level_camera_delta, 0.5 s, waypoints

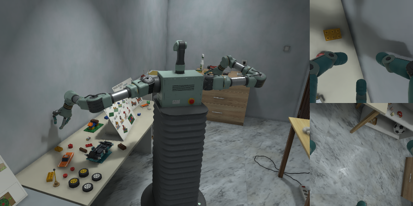R 481 508 1829, -39 81 44, 54 -19 82, 142, tips 0 -82 147, 71 41 147, -71 41 147. L -660 725 1393, -46 89 2, -89 -46 3, 50, tips 0 34 147, 28 -16 147, -29 -17 147. Base. Camera 901, 1 37 93, 100 -2 0

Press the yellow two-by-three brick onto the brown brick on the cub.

R500500500 L464613451504546515501t500500500i500500500m500500500 B500500500
